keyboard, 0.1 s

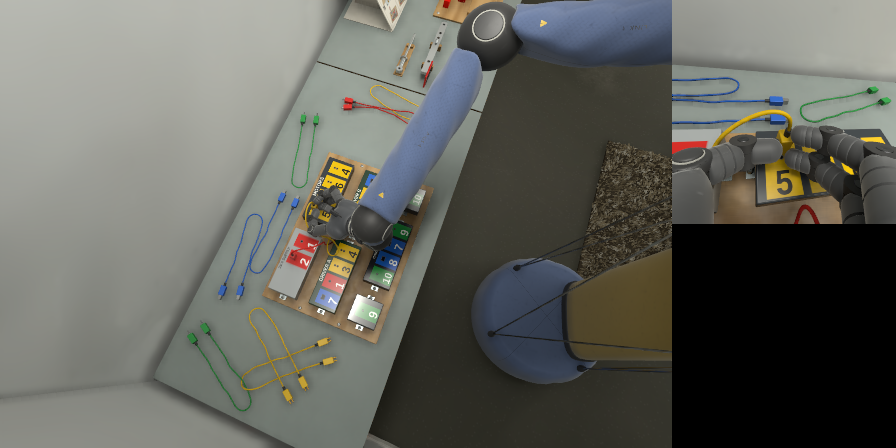R -113 1073 412, -62 60 50, 54 -14 83, 5, tips 0 -13 157, 15 16 161, -15 12 169. Base. Camera 2005, -5 95 32, 100 5 0

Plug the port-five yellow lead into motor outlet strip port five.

> a3 w1 x5
